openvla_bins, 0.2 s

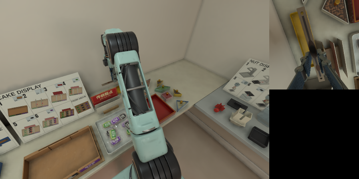R -156 -82 831, 0 74 67, 54 56 -62, 19. Base. Camera 673, 0 -74 -68

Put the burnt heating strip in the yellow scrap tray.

119 141 161 128 128 128 0 128 128 128
